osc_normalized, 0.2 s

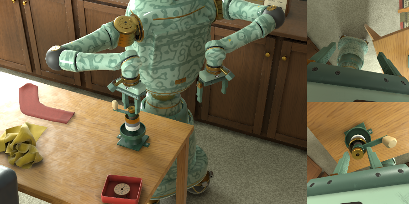R 351 -346 169, 1 0 -100, -92 -39 -1, 46. L 397 1 139, -1 0 -100, 0 -100 0, 110. Camera 1687 -980 1268, -71 39 -59, 49 87 -1

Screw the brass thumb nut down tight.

[0.001, -0.001, 0.046, 0.000, 0.000, 0.000, 0.17, 0.000, 0.000, 0.000, 0.000, 0.000, 0.000, -1.00]
